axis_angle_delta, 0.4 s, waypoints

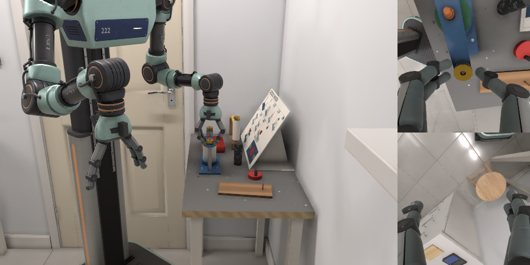R 493 -347 293, 0 0 -100, 0 100 0, 126, tips 0 -75 146, 12 74 147, -12 74 147. L 307 261 151, -1 0 -100, 92 40 -1, 37, tips 0 27 145, 12 -26 147, -12 -28 146. Base. Camera 1135 -818 672, -60 73 -34, 77 64 0

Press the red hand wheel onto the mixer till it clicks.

right position: 0.0 0.0 0.0
left position: 0.1 0.0 0.9; rotation: 0.67 0.09 0.74 0.1; gripper: 3.6; thumb: 0.0 0.1 0.0; index: 0.0 0.0 0.0; middle: 0.0 0.2 0.1
base: 0.0 0.0 0.0
